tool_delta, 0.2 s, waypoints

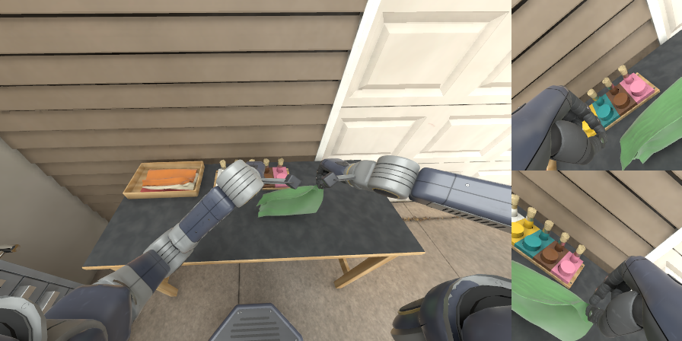R 209 430 356, -10 99 14, -14 -15 98, 0, tips 16 41 123, 16 56 125, 7 45 63, -10 43 56, -22 42 51. L 12 431 345, 9 99 14, -7 15 -99, 0, tips 16 -44 122, 18 -53 124, 7 -45 63, -10 -43 56, -22 -41 51. Base. Camera 671, 0 72 70, 100 0 0

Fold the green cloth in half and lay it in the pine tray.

R527509487498500500501t501515494i503483493m500500500r500500500l501499500 L475497482501500500500t501487495i502514494m500500500r499500500l501501501 B500500500
